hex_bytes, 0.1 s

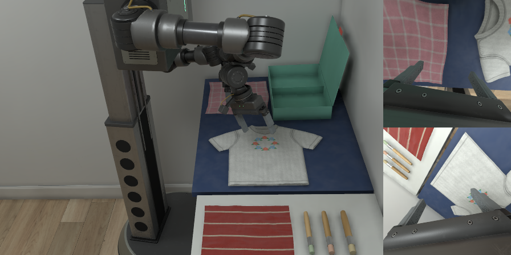R 139 910 1256, 34 93 -15, -67 36 65, 110. L 72 999 1619, 0 100 0, -24 0 -97, 110. Base. Camera 1093, -5 57 82, 100 9 0

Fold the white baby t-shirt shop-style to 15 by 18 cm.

85680984F7A084CAA6000800800800800800800000800800800
